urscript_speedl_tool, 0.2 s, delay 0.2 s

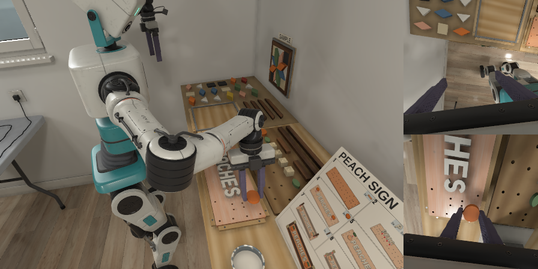R 116 586 498, 4 98 -17, 99 -1 14, 42. L -264 314 1205, 0 100 0, 42 0 -91, 128. Base. Camera 635, -4 56 82, 100 8 0

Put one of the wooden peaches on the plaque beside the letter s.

speedl(in_tool([0.011, -0.089, 0.038, 0.00, 0.00, 0.00]), a=5) # right
rq_move(195) # right
speedl(in_tool([0.000, 0.000, 0.000, 0.00, 0.00, 0.00]), a=5) # left
rq_move(0) # left
set_base([0.000, 0.000, 0.00])
